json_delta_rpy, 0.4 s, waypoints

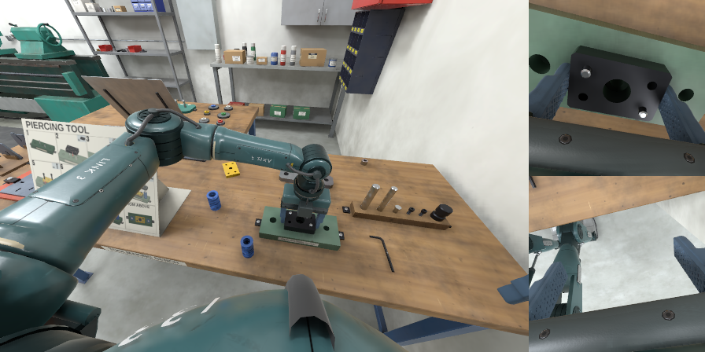R 256 -395 168, 0 0 -100, 0 -100 0, 110. L 417 -33 44, 0 1 -100, 0 -100 -1, 86. Base. Head 10 42. Camera 112 15 475, 73 13 -66, 18 -98 0

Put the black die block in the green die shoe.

{"right": {"position": {"x": -0.2, "y": 0.0, "z": 0.1}}, "left": {"position": {"x": 0.0, "y": -0.1, "z": -1.4}, "rotation": {"roll": -0.1, "pitch": 0.0, "yaw": -0.1}, "grip": 0.88}, "base": {"forward": -0.2, "left": -0.2, "turn_left": 0.0}}
